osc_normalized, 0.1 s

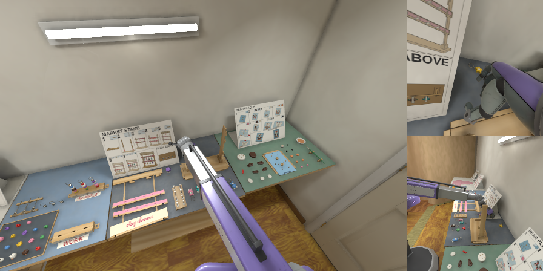R 792 316 61, 2 17 -99, 98 -22 -2, 36, tips 15 10 113, 15 85 114, 6 36 86, -8 32 78, -18 32 70. Base. Camera 64 174 877, 74 2 -67, 2 -100 0

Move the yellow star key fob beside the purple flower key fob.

[0.142, -0.038, -0.019, 0.011, -0.006, -0.003, 0.23, 0.000, 0.000, 0.000, 0.000, 0.000, 0.000, 0.000, 0.000, 0.000, 0.000, 0.000, 0.000, 0.000, 0.000, 0.000, 0.000, 0.000, 0.000]
